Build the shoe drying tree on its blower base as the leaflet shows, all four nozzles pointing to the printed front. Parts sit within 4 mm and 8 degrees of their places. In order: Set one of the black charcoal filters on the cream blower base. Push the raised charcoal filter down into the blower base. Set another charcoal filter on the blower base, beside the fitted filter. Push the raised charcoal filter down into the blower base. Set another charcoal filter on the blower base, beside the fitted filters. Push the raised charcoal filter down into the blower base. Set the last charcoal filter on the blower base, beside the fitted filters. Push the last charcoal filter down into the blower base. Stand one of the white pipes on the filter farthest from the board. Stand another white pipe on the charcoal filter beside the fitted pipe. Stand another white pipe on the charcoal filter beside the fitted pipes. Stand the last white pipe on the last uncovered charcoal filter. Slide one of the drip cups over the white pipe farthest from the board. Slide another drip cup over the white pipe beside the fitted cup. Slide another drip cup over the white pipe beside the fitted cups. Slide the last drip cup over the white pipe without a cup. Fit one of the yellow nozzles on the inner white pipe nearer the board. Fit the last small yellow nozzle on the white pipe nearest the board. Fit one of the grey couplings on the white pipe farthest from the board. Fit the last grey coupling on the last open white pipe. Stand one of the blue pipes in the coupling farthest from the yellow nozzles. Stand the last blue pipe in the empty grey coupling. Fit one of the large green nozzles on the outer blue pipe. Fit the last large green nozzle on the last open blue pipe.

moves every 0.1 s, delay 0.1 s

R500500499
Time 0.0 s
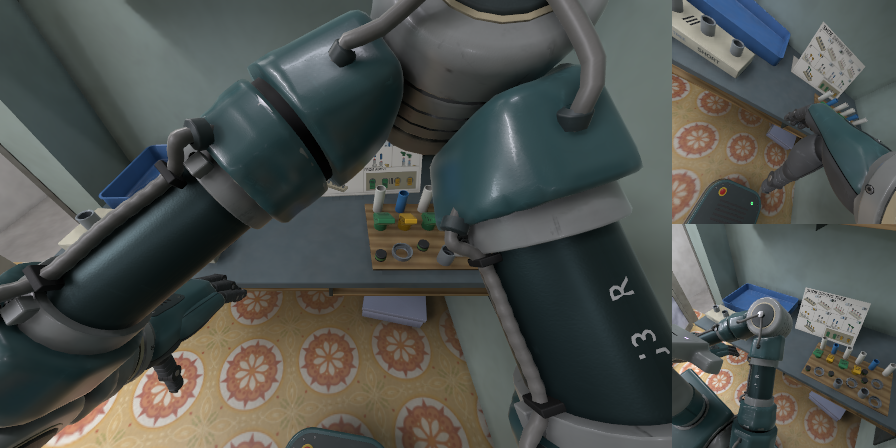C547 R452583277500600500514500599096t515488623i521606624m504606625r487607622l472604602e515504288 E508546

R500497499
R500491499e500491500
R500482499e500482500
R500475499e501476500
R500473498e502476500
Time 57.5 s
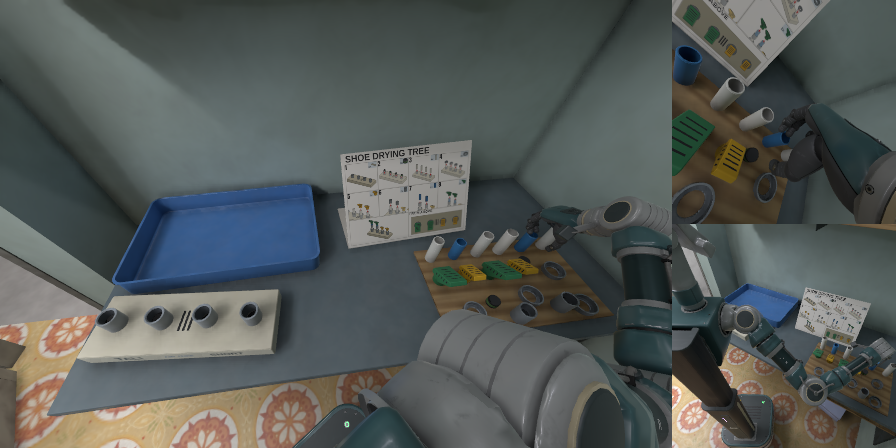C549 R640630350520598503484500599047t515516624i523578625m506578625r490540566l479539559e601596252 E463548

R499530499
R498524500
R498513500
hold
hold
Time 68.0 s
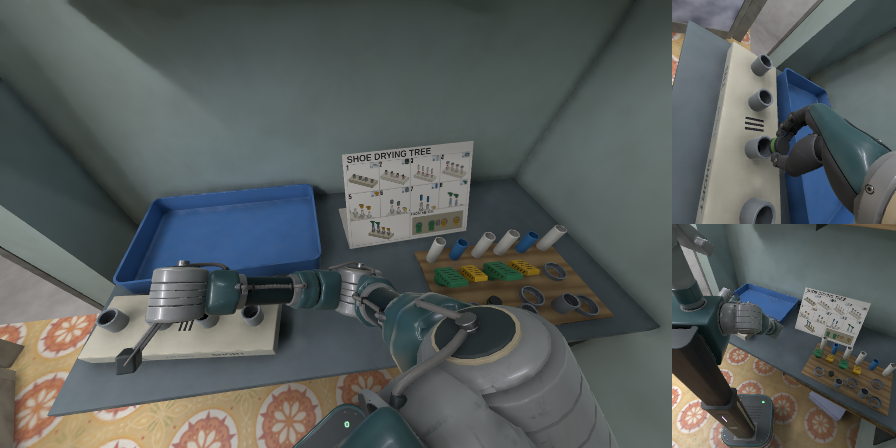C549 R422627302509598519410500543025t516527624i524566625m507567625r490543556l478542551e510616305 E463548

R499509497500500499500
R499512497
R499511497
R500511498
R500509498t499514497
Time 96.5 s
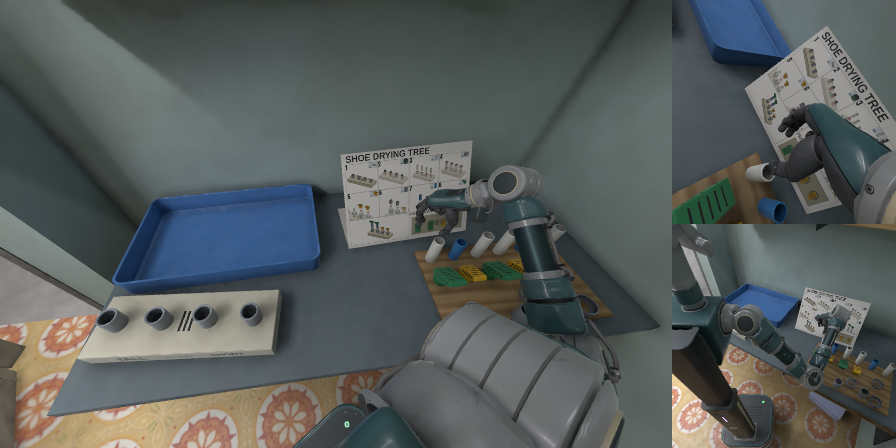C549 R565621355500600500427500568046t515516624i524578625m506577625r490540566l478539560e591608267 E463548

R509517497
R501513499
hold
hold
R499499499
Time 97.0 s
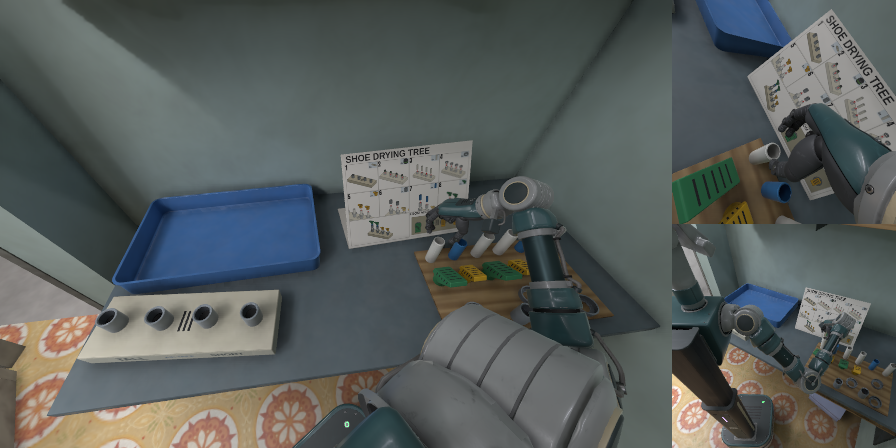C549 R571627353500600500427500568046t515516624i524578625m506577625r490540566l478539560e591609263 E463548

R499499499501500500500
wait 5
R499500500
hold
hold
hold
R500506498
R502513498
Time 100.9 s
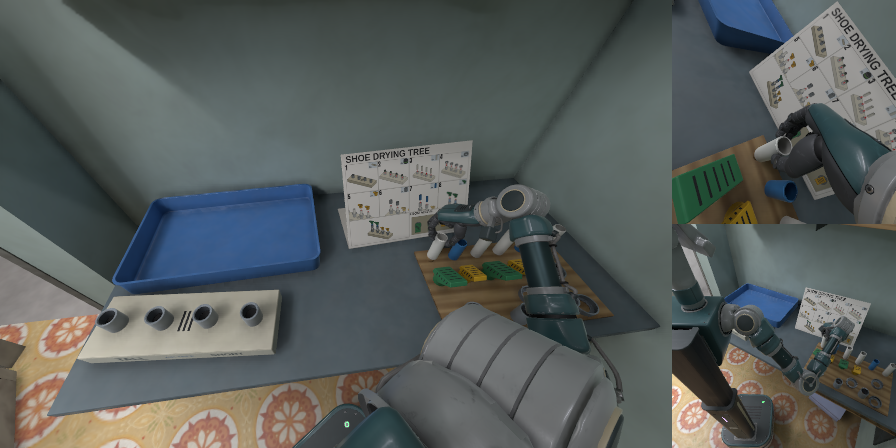C549 R572630353500600501426500568025t516525624i524564625m506565625r490540561l479540555e590610262 E463548

R467466498499500500500
R453472496
R444481496498499501500m500495498r500501498l500501498
R440488495498498502500
R440492494497497502500t501511497
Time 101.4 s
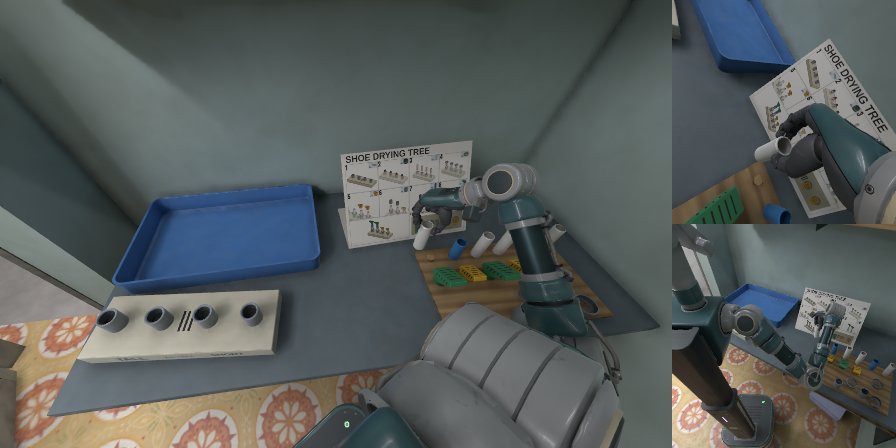C549 R555616351500600499426501568025t515525624i524564625m506565625r490540558l479540552e591608268 E463548

R439493492497497502500t501512497i499495498m500494498r499502499l500501499e492500524
R440493491496497502500t501513497i499494498
R440493489496497502500
R440493488496497503500r500501499
R440492487496498503500m499493497
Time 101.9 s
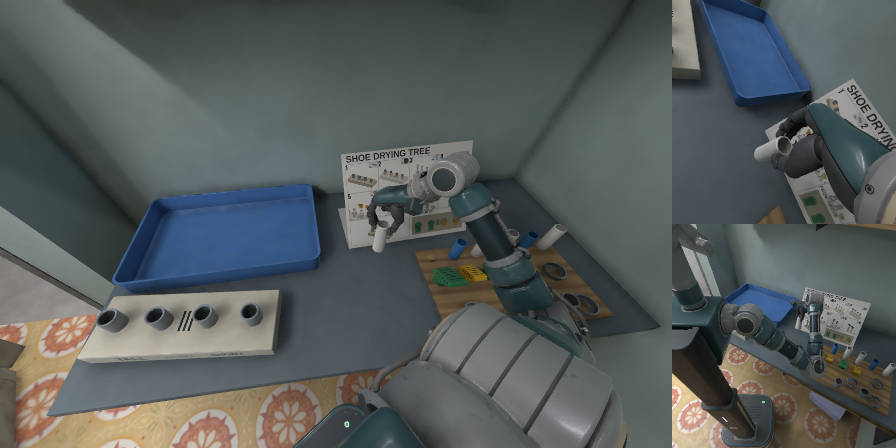C549 R525613347498600493423503564024t516525624i524564625m507565625r490542556l478542551e588606281 E463548

R440492486496498503500
R441492485497497502500
R441493484497497502500e474498534
R440493483498497503500e466503532
R440492482498497503500e458507530
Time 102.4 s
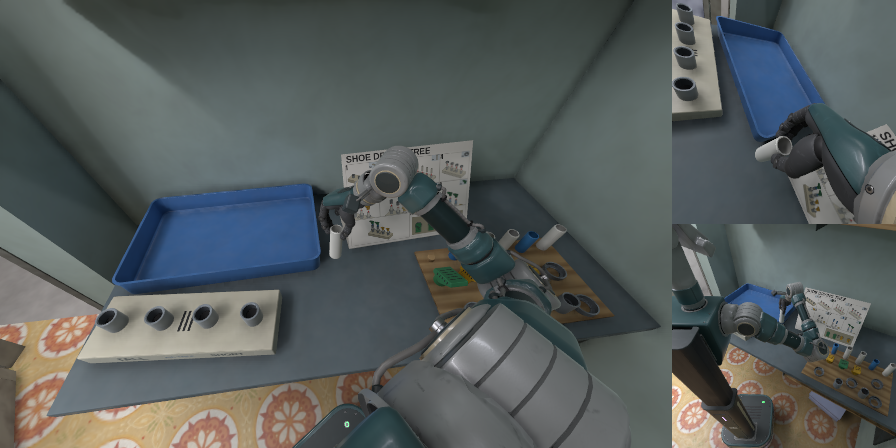C549 R496610340496599487421505561024t516525624i524564625m506565625r490543556l478542551e579602298 E463548

R441492481499497502500e453509528
R441492481499497501500e447510524
R441493480500498501500e444509520
R442493480501498501500e443507516
R442493479502498500500e442505513
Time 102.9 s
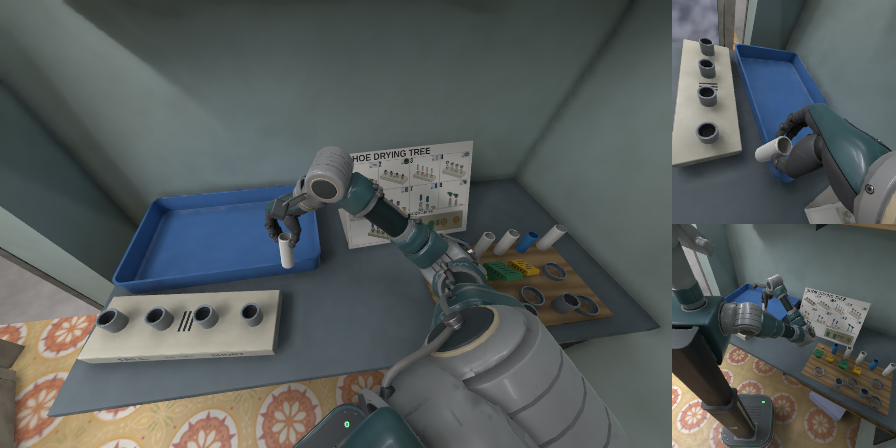C549 R464607331494599484418504557024t516525624i524564625m506565625r490543556l478542551e549607314 E463548

R443492480502498500500e441502510
R442492479503498500500
R443493479503498499500
R443493478504499499500
R443493478504499499500
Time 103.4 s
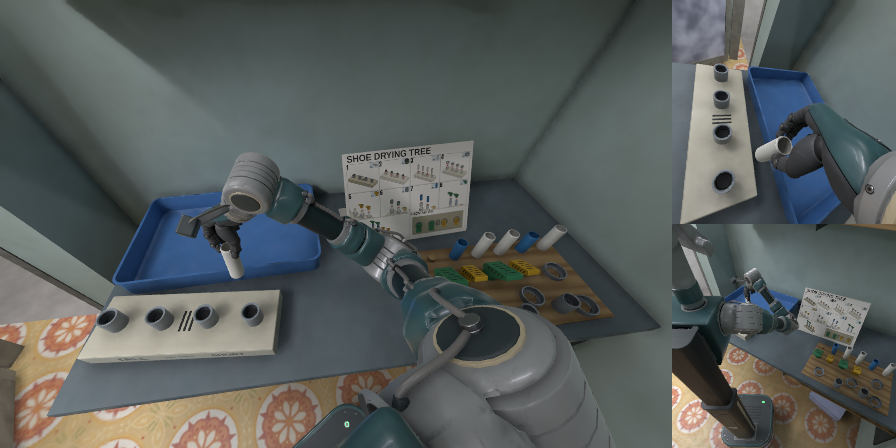C549 R438604322495599488416503554024t516525624i524564625m506565625r490543556l478542551e525606317 E463548

R443493477504498499500
R443493477504498499500e450480498
R443493477504498499500e457469504
R444493478504499499500t500513497m500494498e460458508
R444493478504499500500e459459502
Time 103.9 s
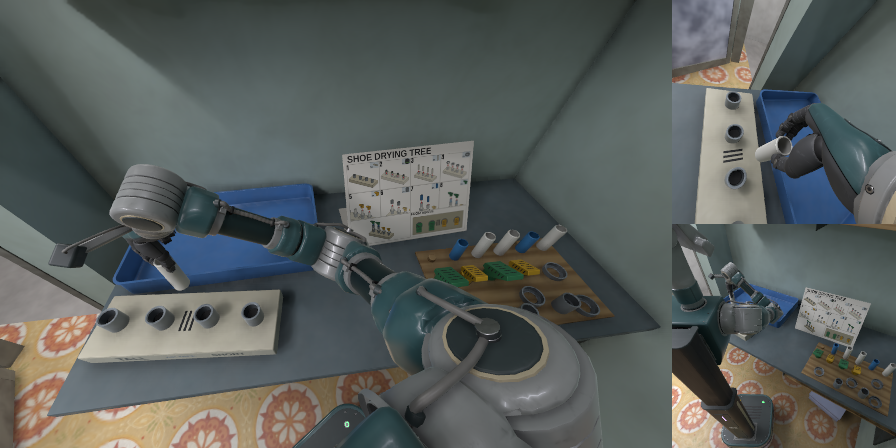C549 R410601312499600494415502552024t516525624i524564625m506565625r490543556l478542551e498597316 E463548

R444494479503499500500e455469490
R443494478503499500500e453475480
R444498478502499500500e457470480
R448503479e463462484
R457511484e472466487
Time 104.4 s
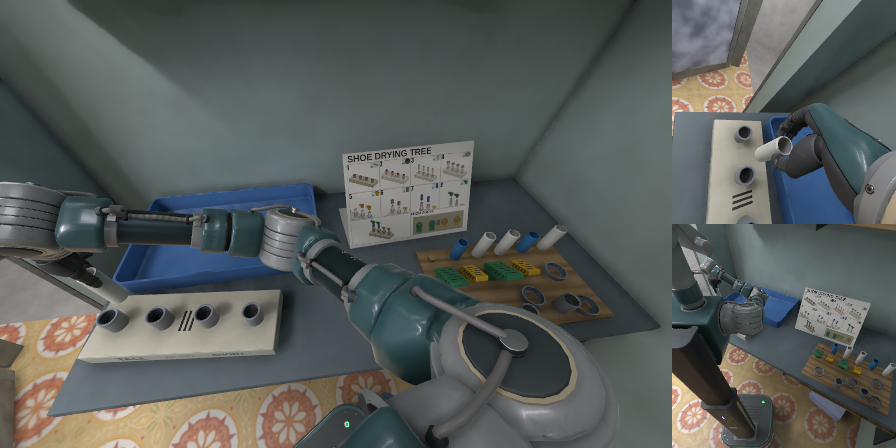C549 R381598302500600500414501551024t515525624i524564625m506565625r490543556l478542551e476580311 E463548

R469520488500500501500e481476489
R481525493e490487493
R492524496e496494498
R498518499e500498501
Re500499501
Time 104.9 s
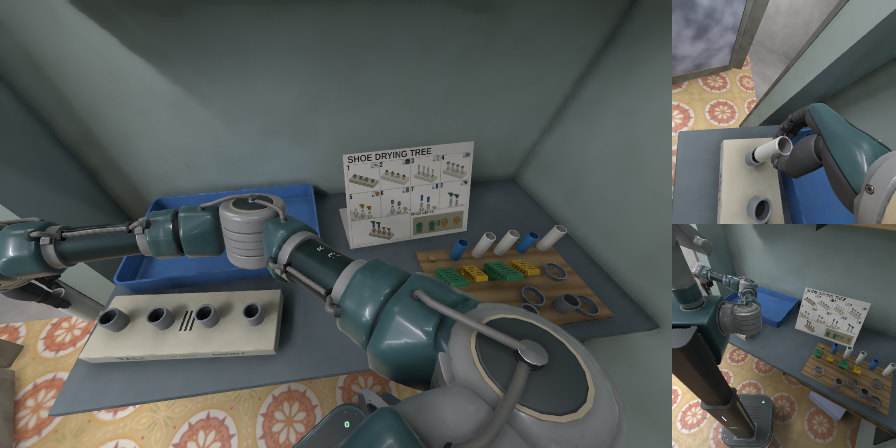C549 R367609297500600500414500551024t515525624i524564625m506565625r490543556l478542551e468568307 E463548

hold
hold
hold
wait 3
R502500499
R503500499
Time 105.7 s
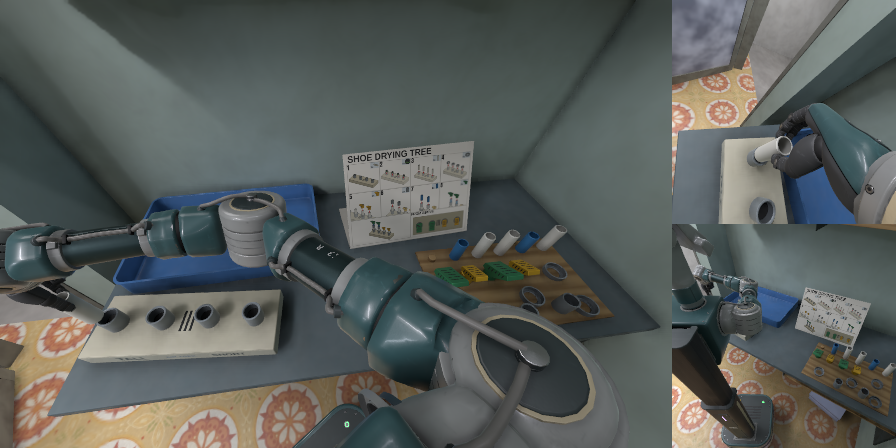C549 R367610297500600500414500551024t515525624i524564625m506565625r490543556l478542551e468568307 E463548

hold
R501499499
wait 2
R500504503
R500508507e501498502
R501511507e501496503
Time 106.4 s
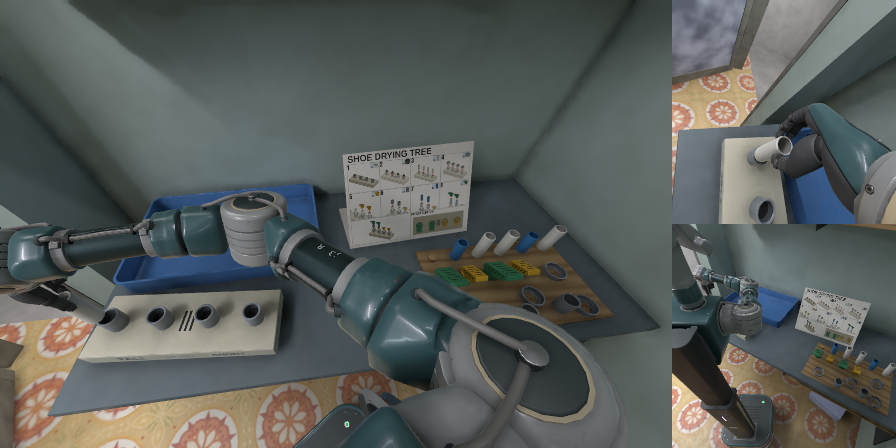C549 R367610298500600500414500551024t515525624i524564625m506565625r490543556l478542551e468569308 E463548

R501510504e500495502
R501509501e500497501
R500507500e499497500
R501506499e499497500
R501506499e499497500
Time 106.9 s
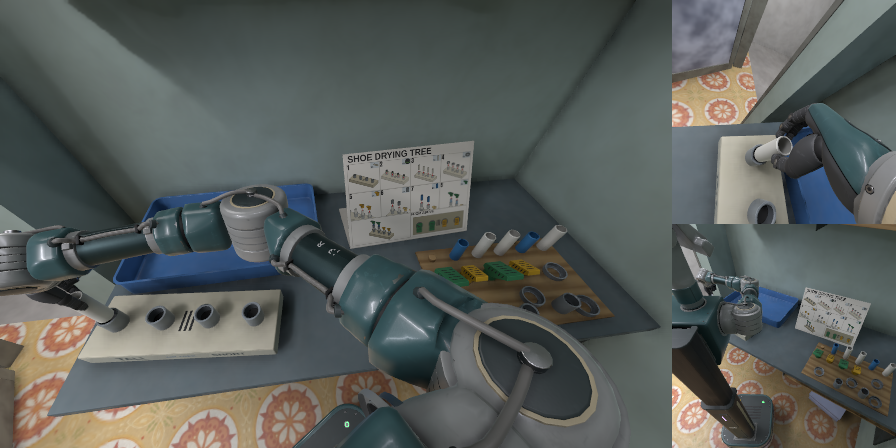C549 R367616300500600500414500551024t515525624i524564625m506565625r490543556l478542551e469566309 E463548

R501506499
hold
R501503499
hold
hold
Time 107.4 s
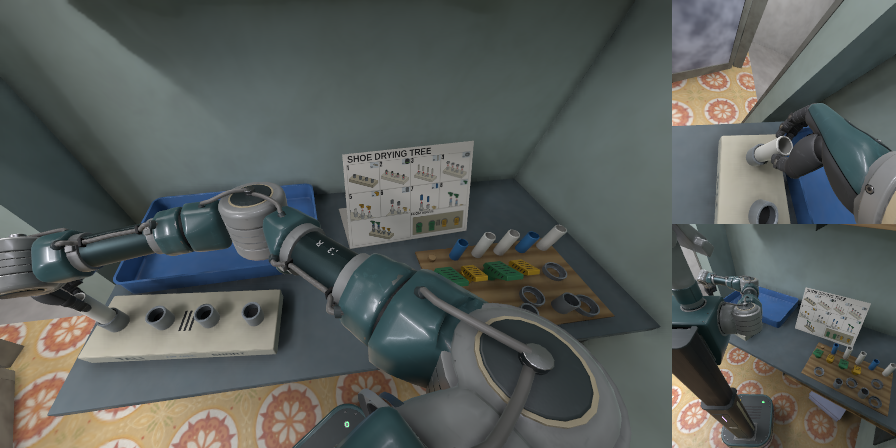C549 R367617300499600500414500551024t515525624i524564625m506565625r490543556l478542551e469566309 E463548

hold
R500504499t501521494i498490497m500490497r500500501l500500501
R500506499t503532488i497484495m500485494
R501508499t503533488
R501510499t503533487i498483494m500484493
R501512499r500501499
R501512499
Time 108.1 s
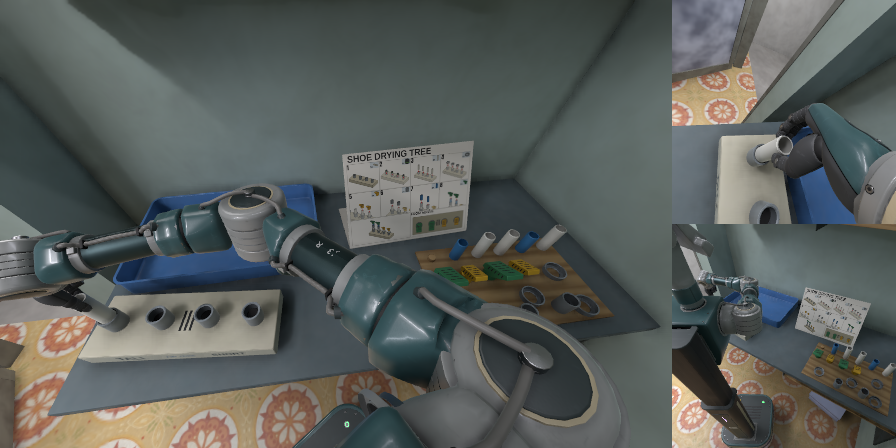C549 R366618300499600500414499551023t515526624i524563625m507565625r490543557l478542551e468567309 E463548

R501510499
hold
R501506499
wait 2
R501507499
R500508499500500500500
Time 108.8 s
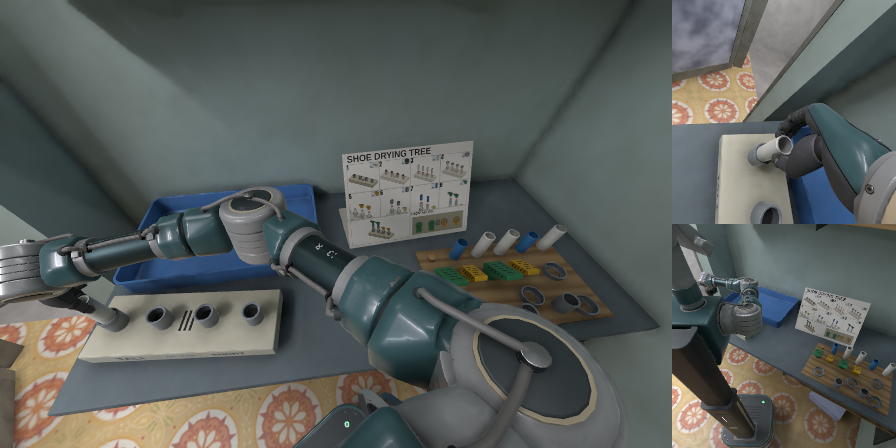C549 R366620300499600500414499551023t515526624i525563625m507565625r490543556l478542551e468568309 E463548

R500510499t504533487l501500499
R500511499
R501512499
R501513499
hold
